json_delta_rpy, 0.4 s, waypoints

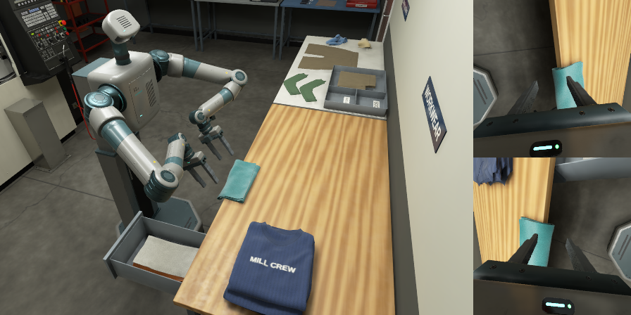R 469 -101 878, 56 0 -83, -83 0 -56, 75. L 467 123 878, 56 0 -83, 83 0 56, 75. Base. Camera 972 -1100 1941, -26 73 -63, 95 32 -2

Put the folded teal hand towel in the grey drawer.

{"right": {"position": {"x": 5.8, "y": -0.3, "z": -9.9}, "rotation": {"roll": 0.0, "pitch": -10.8, "yaw": 0.4}, "grip": 0.61}, "left": {"position": {"x": 5.6, "y": 0.5, "z": -10.7}, "rotation": {"roll": 0.0, "pitch": -10.7, "yaw": 0.0}, "grip": 0.61}}
